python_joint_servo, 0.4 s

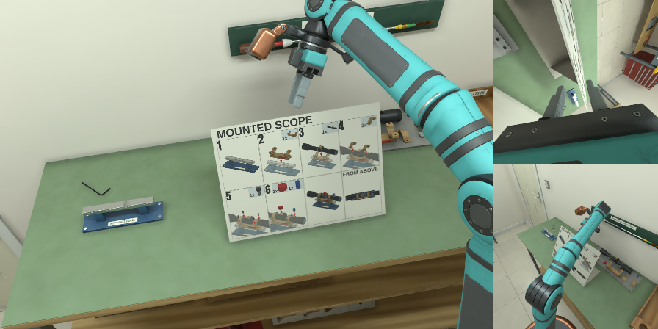R joints -17 10 73 33 111 -60, 635 290 1144, -39 42 -82, -90 -1 43, 40. Base. Camera -146 485 1757, 70 -6 -72, -15 -99 -7
arm.servo_j([-0.289, 0.177, 1.268, 0.582, 1.935, -1.043])
arm.gripper.move(0.040)
base.move(0.000, 0.000, 0.000)

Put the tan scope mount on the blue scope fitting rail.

arm.servo_j([-0.289, 0.178, 1.276, 0.580, 1.936, -1.051])
